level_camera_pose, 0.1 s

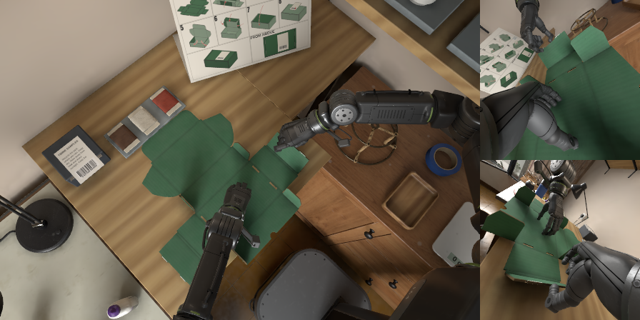R 187 884 319, -15 99 -5, -93 -15 -33, 26, tips 14 12 90, 13 65 91, 5 37 62, -9 34 56, -18 33 50. L 57 929 164, -2 100 2, -37 1 -93, 67, tips 11 2 104, 17 -78 105, 3 -77 104, -11 -79 102, -23 -80 90. Base. Camera 943, 6 95 30, 100 -6 0
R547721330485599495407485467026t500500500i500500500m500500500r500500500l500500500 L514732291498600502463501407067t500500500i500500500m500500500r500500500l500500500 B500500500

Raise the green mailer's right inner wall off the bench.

R547723331483598495406483470027t501499501i500499500m500500499r499500500l500500501 L514735291498600501463500407063t501495501i500501500m500499500
